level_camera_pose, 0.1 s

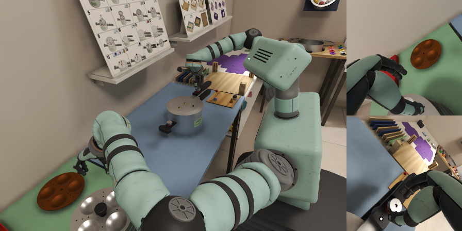R 113 499 1024, 0 100 0, 45 0 89, 37, tips 13 15 104, 20 64 105, 5 64 105. L -261 469 409, 0 100 0, 100 0 -9, 59, tips 12 -4 104, 18 -75 105, 3 -76 105. Base. Camera 685, -3 56 83, 100 5 0
R528625506500600500545500589037t500500500i500500500m500500500 L435617352500600500600500491059t500500500i500500500m500500500 B500500500

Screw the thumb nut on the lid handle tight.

R528625506500600499500501600037
